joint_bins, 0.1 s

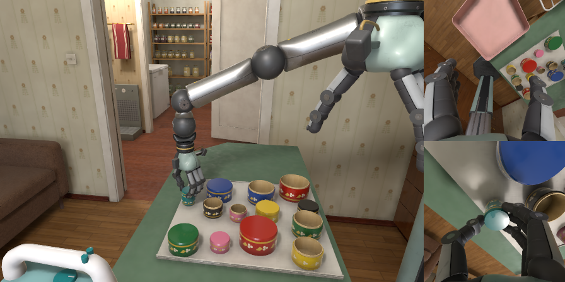R joints 55 55 -76 30 -66 6 -40, 466 -651 62, 0 4 -100, -22 98 4, 40, tips 0 -25 144, 23 22 146, 0 32 147, -23 21 146. L joints 123 -10 -118 69 -70 42 -101, 555 -85 440, 0 0 -100, 0 -100 0, 126, tips 0 76 145, 23 -74 147, 0 -74 147, -23 -74 147. Torso joints 898. Base. Camera 932 54 564, -59 -73 -36, -78 63 0

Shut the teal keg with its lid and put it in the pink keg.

125 139 135 153 124 121 142 50 128 128 128 128 128 128 128 128 128 128 128 128 128 129 128 129 128 128 128 255 128 128 128 128 128 128 128 128 128 128 128 128 128 128 128 128
